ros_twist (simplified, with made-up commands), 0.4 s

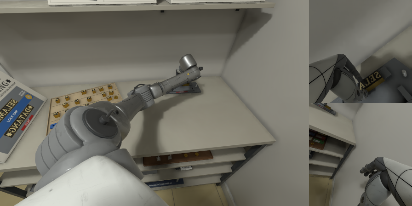R 468 -333 911, 0 0 -100, 91 42 0, 104, tips 9 -10 133, 25 112 135, 6 113 135, -11 113 131. L 763 544 837, 0 0 -100, -59 -81 0, 10, tips 16 -32 134, 16 -68 135, 7 -49 68, -11 -47 60. Base. Head 50 43. Camera 108 63 1375, 47 56 -68, 77 -64 0

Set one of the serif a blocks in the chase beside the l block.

right_twist: {linear: {x: 0.000, y: 0.000, z: 0.000}, angular: {x: 0.00, y: 0.00, z: 0.00}}
right_gripper: {position: 0.104}
right_thumb: {thumb_x: 0.000, thumb_y: 0.000, thumb_z: 0.000}
right_index: {index_x: 0.000, index_y: 0.000, index_z: 0.000}
right_middle: {middle_x: 0.000, middle_y: 0.000, middle_z: 0.000}
right_ring: {ring_x: 0.000, ring_y: 0.000, ring_z: 0.000}
left_twist: {linear: {x: 0.000, y: 0.000, z: 0.000}, angular: {x: 0.00, y: 0.00, z: 0.00}}
left_gripper: {position: 0.015}
left_thumb: {thumb_x: -0.001, thumb_y: 0.055, thumb_z: 0.013}
left_index: {index_x: -0.008, index_y: -0.047, index_z: 0.012}
left_middle: {middle_x: 0.000, middle_y: 0.000, middle_z: 0.000}
left_ring: {ring_x: 0.000, ring_y: 0.000, ring_z: 0.000}
cmd_vel: {linear: {x: 0.000, y: 0.000}, angular: {z: 0.000}}
head: {pan: 0.00, tilt: 0.00}
